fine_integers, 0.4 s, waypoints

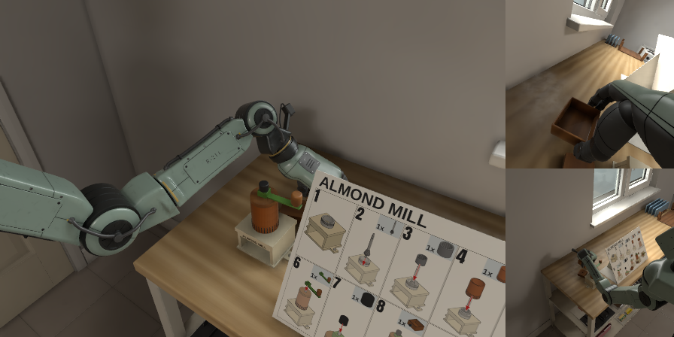R 704 -349 69, 25 -2 -97, -8 -100 0, 71, tips 19 11 149, 31 101 150, 8 101 150, -13 51 68. Camera 24 -590 727, 66 42 -62, 49 -87 -6
70443,-34915,6879,30997,-1279,3941,7148,1940,1068,14865,3089,10127,14991,845,10126,14984,-1343,5051,6781

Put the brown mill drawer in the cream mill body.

68618,-27267,11230,31013,-1671,3745,5682,2047,3150,14677,3040,8987,14980,801,9089,14770,-1341,5055,6766
